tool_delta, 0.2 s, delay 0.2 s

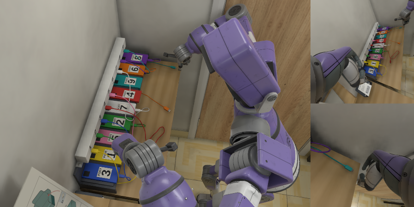R 144 1195 1087, -3 100 -4, 32 5 95, 5, tips 17 33 106, 18 61 107, 6 44 74, -10 40 66. L -70 814 380, 0 100 0, 58 0 -82, 5, tips 17 -32 106, 18 -62 108, 6 -43 74, -10 -41 66. Base. Camera 2078, 0 82 58, 100 0 0

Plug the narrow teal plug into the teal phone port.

R521501505501500501500t500500500i500500500m500500500r500500499 Lt500500501i500500499m500500500r500500500 B500500500
